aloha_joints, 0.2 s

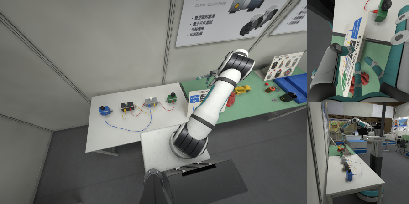R joints 48 56 63 7 80 -6, 484 -432 329, -14 32 -94, 69 -65 -33, 40, tips 0 -28 147, 113 -36 129, 16 22 147, -16 23 147, -113 -37 129. Torso joints 946. Base. Camera 9 169 1027, 50 -11 -86, -21 -98 0
[0.842, 0.975, 1.106, 0.117, 1.402, -0.102, 0.25, 0.000, -0.028, 0.147, 0.113, -0.036, 0.129, 0.016, 0.022, 0.147, -0.016, 0.023, 0.147, -0.113, -0.037, 0.129, 0.946, 0.000, 0.000, 0.000]

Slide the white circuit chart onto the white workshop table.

[0.829, 1.001, 1.068, 0.046, 1.398, -0.219, 0.25, 0.000, -0.027, 0.147, 0.113, -0.036, 0.129, 0.016, 0.022, 0.147, -0.016, 0.022, 0.146, -0.113, -0.037, 0.129, 0.946, 0.000, 0.000, 0.000]
